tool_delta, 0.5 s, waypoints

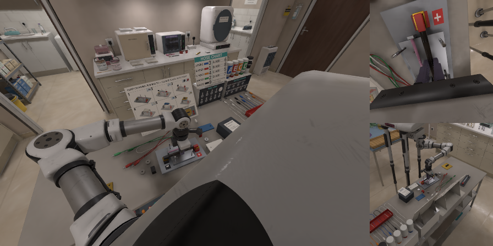R -18 543 356, 0 100 0, 40 0 -92, 12. Base. Camera 601, 0 69 72, 100 0 0

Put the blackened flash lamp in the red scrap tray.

R517482416500500494497 B500500500
